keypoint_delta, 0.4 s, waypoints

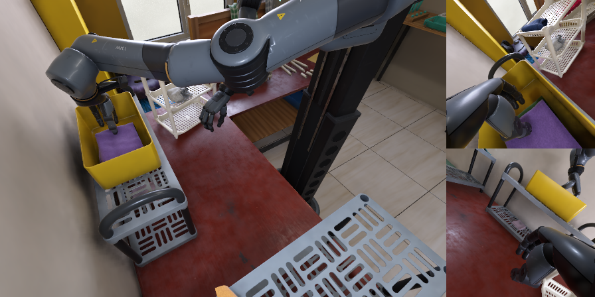R -51 607 656, -12 98 -17, -73 -20 -65, 29, tips 17 24 124, 26 69 125, 6 69 125, -15 69 121. L -344 436 486, 4 99 -14, 46 -14 -88, 39, tips 17 -19 124, 26 -75 125, 6 -74 125, -15 -74 121. Base. Camera 743, -2 75 66, 100 3 0

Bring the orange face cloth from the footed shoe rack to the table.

R500500500503501503497499497t500499500i500500500m500500500r500500500 L509426488489508522492497515t500500500i500500500m500499500r500500500 B500500500
